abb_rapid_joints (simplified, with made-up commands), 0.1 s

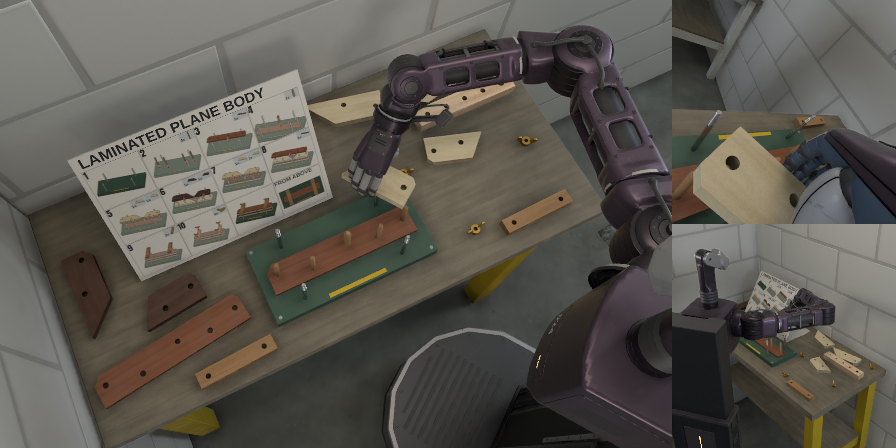R joints 86 55 -95 92 121 -62 -64, 479 -170 158, 0 0 -100, -1 100 0, 53, tips 12 7 105, 17 73 105, 3 73 105, -11 73 103, -23 69 92. Torso joints 720. Base. Camera 324 287 1177, 16 -31 -94, -87 -49 1
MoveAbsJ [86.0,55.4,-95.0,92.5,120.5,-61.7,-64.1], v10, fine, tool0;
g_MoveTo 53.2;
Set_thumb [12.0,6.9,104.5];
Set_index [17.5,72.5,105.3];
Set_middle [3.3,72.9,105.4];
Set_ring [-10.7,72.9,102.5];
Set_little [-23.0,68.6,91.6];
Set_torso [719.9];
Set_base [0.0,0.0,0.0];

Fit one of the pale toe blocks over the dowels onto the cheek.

MoveAbsJ [85.5,52.4,-94.5,90.1,122.9,-67.3,-72.9], v150, fine, tool0;
g_MoveTo 38.6;
Set_thumb [12.3,35.9,99.5];
Set_index [17.4,57.1,104.2];
Set_middle [3.4,63.9,104.4];
Set_ring [-10.5,68.3,102.4];
Set_little [-22.9,68.3,91.6];
Set_torso [720.9];
